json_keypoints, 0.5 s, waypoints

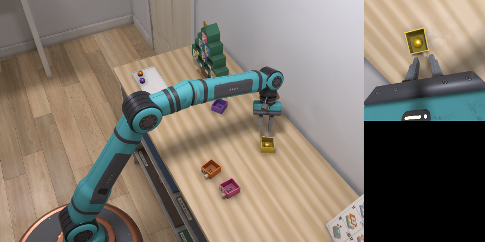R 854 -296 60, -26 -24 -93, -68 73 0, 27. Base. Camera -168 -968 1322, 45 54 -71, 75 -67 -3
{"arm": {"points": [885.3, -267.2, 172.0, 870.1, -313.6, 59.9, 838.1, -279.2, 59.9]}, "base": [0.0, 0.0, 0.000]}

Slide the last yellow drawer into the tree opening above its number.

{"arm": {"points": [879.3, -271.8, 130.9, 864.1, -318.1, 18.7, 832.2, -283.7, 18.6]}, "base": [0.1, 0.1, 0.000]}
